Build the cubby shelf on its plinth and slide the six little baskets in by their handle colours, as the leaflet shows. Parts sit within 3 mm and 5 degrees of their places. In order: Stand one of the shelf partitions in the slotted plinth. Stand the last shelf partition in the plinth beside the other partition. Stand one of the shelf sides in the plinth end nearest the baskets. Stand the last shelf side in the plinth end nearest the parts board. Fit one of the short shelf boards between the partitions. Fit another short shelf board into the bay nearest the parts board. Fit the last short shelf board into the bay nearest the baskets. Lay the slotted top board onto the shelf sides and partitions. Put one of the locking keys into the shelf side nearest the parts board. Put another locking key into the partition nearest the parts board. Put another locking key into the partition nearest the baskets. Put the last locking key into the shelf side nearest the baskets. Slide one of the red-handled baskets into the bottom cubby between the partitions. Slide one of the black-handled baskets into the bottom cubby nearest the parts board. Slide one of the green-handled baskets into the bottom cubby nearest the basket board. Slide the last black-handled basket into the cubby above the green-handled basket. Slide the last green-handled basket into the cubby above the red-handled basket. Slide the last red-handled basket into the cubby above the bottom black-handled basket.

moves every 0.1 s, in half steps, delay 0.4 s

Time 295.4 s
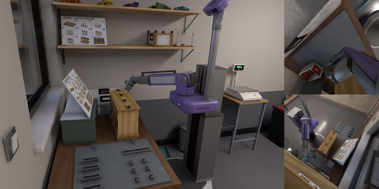C518 R445652699415520451522598502018t515531622i523564623m506564623r492531578l482532570e502610704

R441500466517502465500
R441502466519504466500
R441502464519504466500
R440502460519504466500
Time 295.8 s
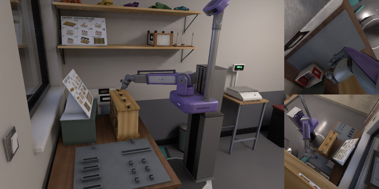C518 R436653695420538454538592510018t515531622i523564623m506564623r492531578l482532570e488604698

R443504458519506468500
R443506458521506468500
R444506459521506468500
R446506459519506468500
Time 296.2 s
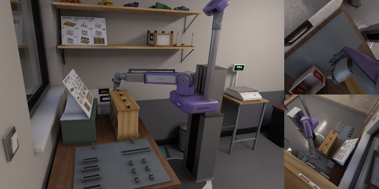C518 R425654689431562462560578520018t515531622i523564623m506564623r492531578l482532570e467599688

R450508460518506470500
R462514470517506475500
R475518477511504482500
R488512489504502491500
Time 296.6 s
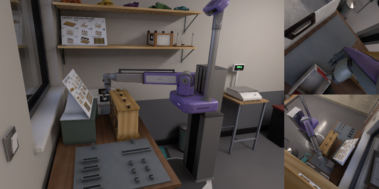C518 R413657681447581475576559527018t515531622i523564623m506564623r492531578l482532570e444598675

hold
hold
hold
hold
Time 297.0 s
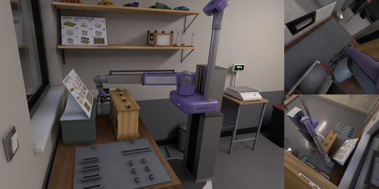C518 R406660674462591487587540529018t515531622i523564623m506564623r492531578l482532570e427600664

hold
hold
R504498501
hold
hold
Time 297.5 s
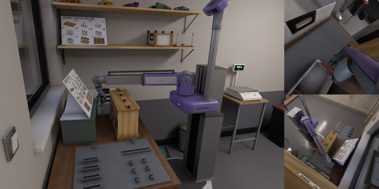C518 R405661674463592487587539529018t515531622i523564623m506564623r492531578l482532570e425601663

hold
R502518499
R502538499t500502500i500501500m500498500
R502544499t500506500i500498500m500495500
R500534500m500495500
R502520500t500505500m500495500
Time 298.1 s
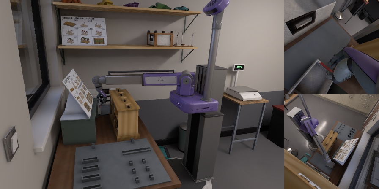C518 R405661674463592487587539529018t515531622i523564623m506564623r492531578l482532570e426601663

Rt500504500i500497500m500495500
Rt500504500m500495500
Rt500504500m500495500
Rt500499499i500497499m500500499
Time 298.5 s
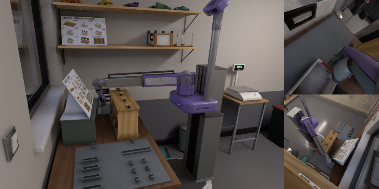C518 R405668674463592487587539529011t515535622i523563623m506560623r492531578l482532570e425608663

Rt500499499i500496499m500500499
Ri500498499
Ri500501501
hold
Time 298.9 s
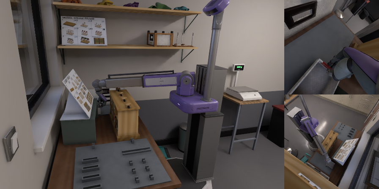C518 R405670674463592487587539529005t515538623i523560622m506556624r492531578l482532570e426609663

hold
Ri500498500
Ri500496499
Ri500496499
Ri500496499
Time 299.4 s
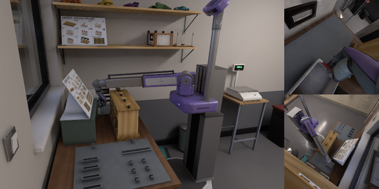C518 R405670674463592487587539529006t515537622i524559622m506556623r492531578l482532570e426609663

Rt500503499i500499500m500498499
Rt501511496i499497499m500495498r500499497l501500498
Rt502517493i498494498m499492496r500499496l501499496
Rt502517493i498492498m499492496r500499496
Rm499492496r500499496l502499496
Rr500499496l502500496
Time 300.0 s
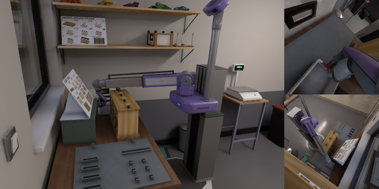C518 R405670674463592487587539529004t515537622i524556621m506556623r492531578l482532570e426609663

R502486500r500499496l501500496
R502462500r500499496l501499496
R510436501502498500500r500499496l500499496
R520414503500496500500r500499496
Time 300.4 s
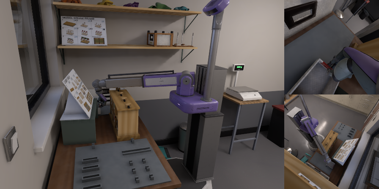C518 R405670674463592487587539529001t515539621i523555621m506554622r492530574l483531566e425609663

R529400507500494500500r500499496l500500498
R532396512500492502500
R534398513500490500500r500500497l500501499
R534398513500490500500
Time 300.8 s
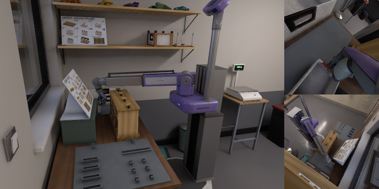C518 R406663674463592487587539530001t515539621i523555621m506554622r492529570l484530560e426603663

R530398512500490500500
R528398513500490500500r500501498l501500500
R529396507501490502500
R530398497501490504500
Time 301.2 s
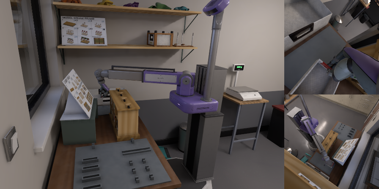C518 R412643676464592485585539535000t515539621i523554621m506554622r492528567l483530558e432586665

R533400484502490509500r499500497
R537404470501492513500
R541410461500494515500
R544414456499496518500
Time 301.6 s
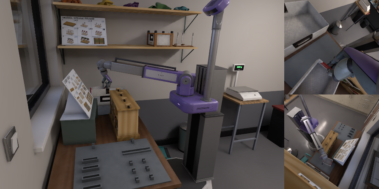C518 R418622678464592483582539541000t515539621i523554621m506554622r492528565l484531557e439568666

R541424459499496518500
R535440468498498516500
R522462479499500510500
R509482490499500506500
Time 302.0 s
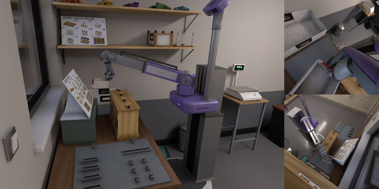C518 R425602673458589482577545546000t515539621i523554621m506554622r492528564l483531556e450551661

hold
R501498502
hold
R502498500
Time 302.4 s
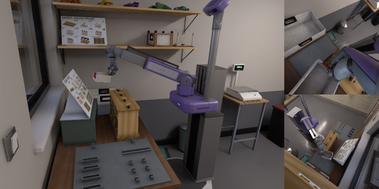C518 R431590666449584481571553547000t515539621i523554621m506554622r492528564l483531556e462541655

B498503500
B493508500
B488515500
B483522500
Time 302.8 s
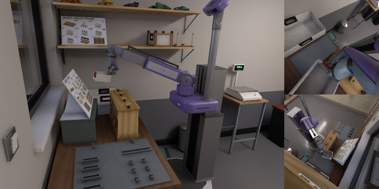C518 R431589666449584480570554547000t515539621i523554621m506554622r492528564l483531556e463541655

B478528500
B473534500
Rt501516493i499494498l500500501 B469539500
B465543500
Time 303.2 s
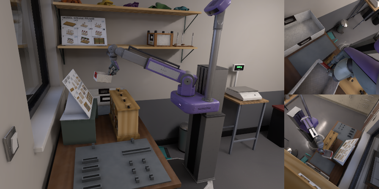C518 R434589664449584480570554547000t515539621i523554621m506554622r492528564l483531556e466541652

B462547500
B459550500
B457553500
B457554500
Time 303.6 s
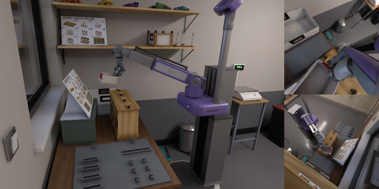C518 R449589653449584480570554547000t515539621i523554621m506554622r492528564l483531556e480540642

B457555500
B456555500
B457554500
B458552500
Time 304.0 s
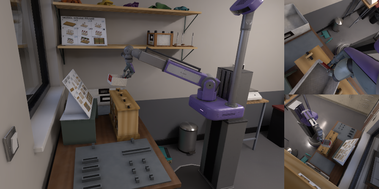C518 R471589637449584480570554547000t514539621i523554621m506554622r492528564l483531556e502541627

B461548500
B463546500
B467542500
B471537500
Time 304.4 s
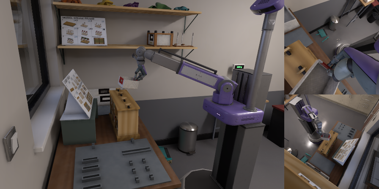C518 R495589620449584480570554547000t514539621i523554621m506554622r492528564l483531556e526541609

B475531500
B480525500
B485519500
B490512500
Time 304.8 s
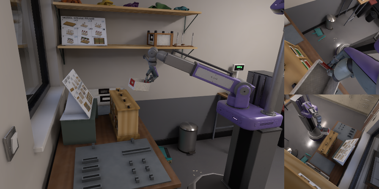C518 R515589605449583480570554547000t514539621i523554621m506554622r492528564l483531556e547541594

B495506500
hold
hold
hold
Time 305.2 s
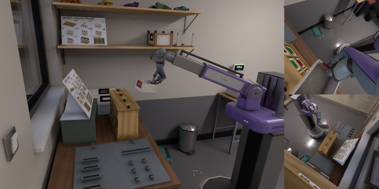C518 R527589597449583480570554547000t514539621i523554621m506554622r492528564l483531556e558541586

hold
R506520501500504500500
R512548503500510500500
R516574504500514500500
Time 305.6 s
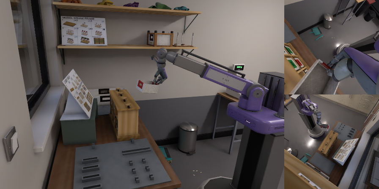C518 R528589596449584480570554547000t514539621i523554621m506554622r492528564l483531556e560541585

R517588504500516502500
R518594503500518500500
R516594502500518500500
R506596500499516496500
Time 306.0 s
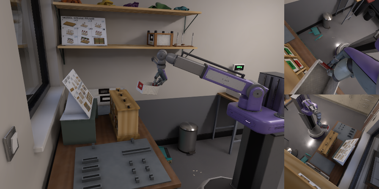C518 R529594596448584482572554544000t514539621i523554621m506554622r492528564l483531556e560545585

R497594497498512491500
R491580496497508481500
R487564495494504474500
R485542494494502476500
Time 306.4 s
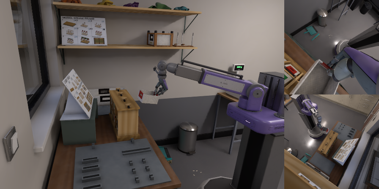C518 R532613597446584488576554535000t514539621i523554621m506554622r492528564l483531556e563561585

R487524495496502483500
R492510498
hold
R502496500500500500500
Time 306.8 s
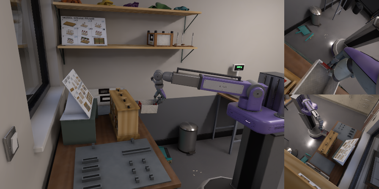C518 R531630596456589490584545529000t514539621i523554621m506554622r492528564l483531556e555575585

hold
hold
R483500496
R463500491499500498500
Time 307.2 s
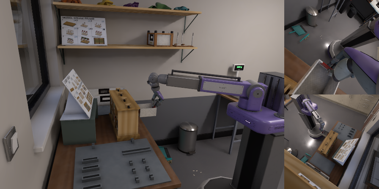C518 R529634595463592489588539528000t514539621i523554621m506554622r492528564l483531556e548578585

R444500484
R438500482
R433500481
R434500483
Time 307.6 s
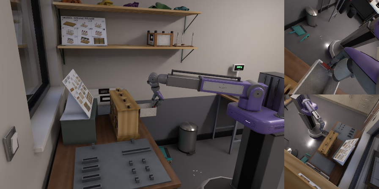C518 R528634595463592489588538528000t514539621i523554621m506554622r492528564l483531556e547578585

R436500484
R444502484
R460506488
R479508495
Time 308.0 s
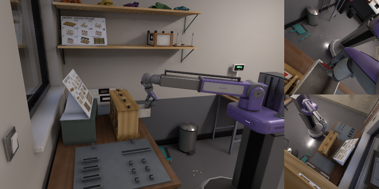C518 R515635591465593488589537528000t514539621i523554621m506554622r492528564l483531556e534579582

R492506498
hold
hold
hold
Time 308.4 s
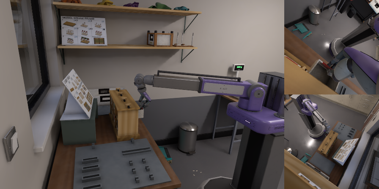C518 R503636588465593488589537528000t514539621i523554621m506554622r492528564l483531556e522580580

Rt501508497i499497499m500496498r500500499
Rt500501500i500499500m500501500r500500501l500500501
Rt500499500i500501500r500500499l500500499
Rr500500499l500500499
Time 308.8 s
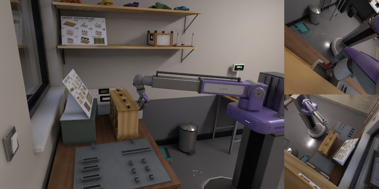C518 R502637588465593488589537528000t514539621i523554621m506554622r492528564l483531556e521581579

Rt500500499i500501500m500501499r500500499l501500500
Rt500499500i500501501m500501500l500500501
Rt500496500i500504501m500504500
Rt500496500i500504501
Rt500498500i500504501m500503500r500500503l501500503
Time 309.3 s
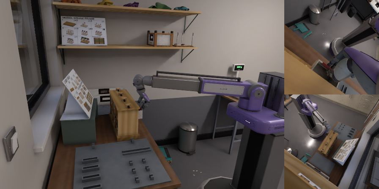C518 R502637588465593488588537528004t514537622i523556621m506556622r492528564l483531556e521581579

R502496500499498504500t501500500m500502500l500500504
R502494499497498514500t501500500i500502500r500502508l500501509
R504492499494498525500m500502501r500501506l500500505
R504492499492496533500l500501508
R504494501489496536500r499501503l500501506
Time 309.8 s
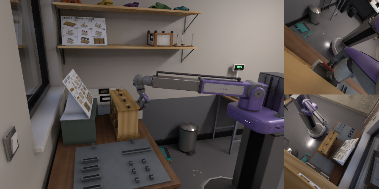C518 R502637588464593488588538528012t514533622i523560622m506560622r492528566l482531558e521581579

R502496500488498538500r499501503l500502506
R502498500488500538500r500501503l500501502
R502498500488500538500r500501502l501501502
R502500500487500536500
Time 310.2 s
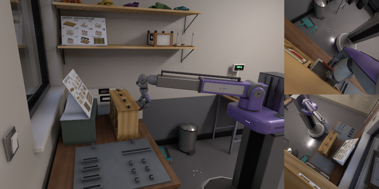C518 R502636587449584483580554528013t515533622i523562623m506562623r492529573l482531566e530579581

R502500500487500536500
R500502502488500538500l500500501
R500502502488500538500
R500502500486500538500
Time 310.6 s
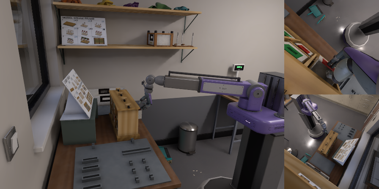C518 R501635587429566476562575522014t515533622i523562623m506562623r492531577l482532569e543581584

R500504500486500538500
R498504500488500538500
R494504499489498536500
R492504498489498536500
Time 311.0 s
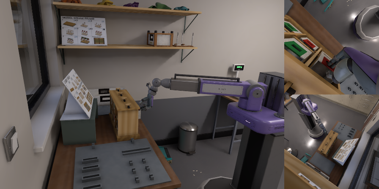C518 R500635587415543471541590514014t515533622i523562623m506562623r492531578l482532570e556587588

R492506498488500538500
R492504498490500532500
R490502498492500525500
R490502498494500517500
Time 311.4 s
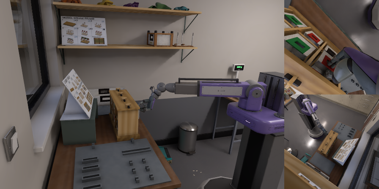C518 R498635586407517468516599506014t515533622i523562623m506562623r492531578l482532570e565595591

R492502498495500511500
R494502499498500510500
R492500498498500508500
R492500498499500506500
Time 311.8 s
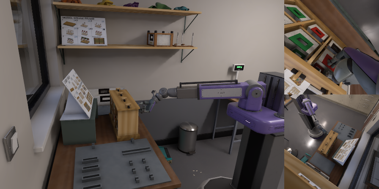C518 R496635586406495467495600499014t515533622i523562623m506562623r492531578l482532570e570605592

hold
hold
hold
R527498507
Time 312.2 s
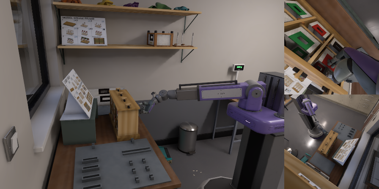C518 R494635586406489468489599497014t515533622i523562623m506562623r492531578l482532570e570609593

R554498514t500498500i500502500m500502500
R579498522t500494500i500505500m500505500
R587498524t500491500i500509500m500508500
R577498522t500489500i500511500m500510500
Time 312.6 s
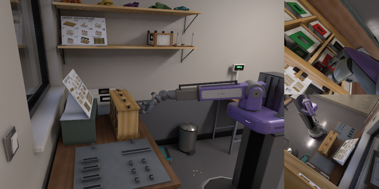C518 R494635586406488468488599496014t515533622i523562623m506562623r492531578l482532570e569609592

R560498517t500489500i500511500m500511500
R532498510t500489500i500511500m500511500
R512498503t500489500i500511500m500511500
hold
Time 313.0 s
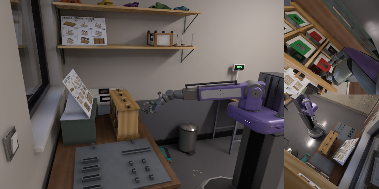C518 R510635590406488468488599496027t515527622i523569623m506569623r492531578l482532570e582609595

hold
hold
hold
hold
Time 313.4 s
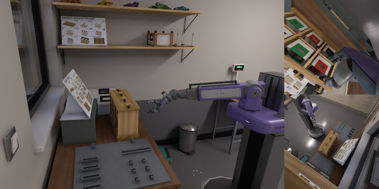C518 R515635592406488468488599496054t515513622i523583623m506582623r492531578l482532570e590608597

hold
hold
hold
hold
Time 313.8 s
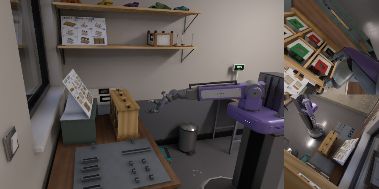C518 R515635592406488468488599496059t515511622i523585623m506585623r492531578l482532570e590608597

hold
hold
hold
hold
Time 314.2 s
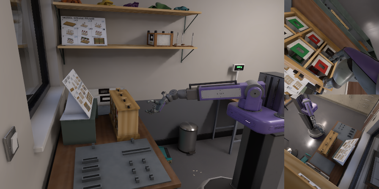C518 R515635592406488468488599496059t515511622i523585623m506585623r492531578l482532570e590608597

done
